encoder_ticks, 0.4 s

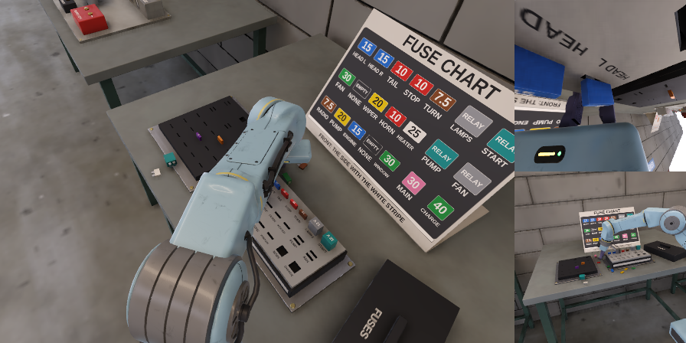R joints -44 38 -7 69 -5 63 -41, 559 444 18, 20 30 -93, -84 54 -1, 22. Torso joints 312. Base. Camera 253 67 585, 37 51 -78, 82 -57 2
1552,2482,1973,2827,1996,2767,1584,22,312,0,0,2048

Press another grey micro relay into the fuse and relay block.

1514,2450,1923,2742,1857,2948,1442,13,312,0,0,2048
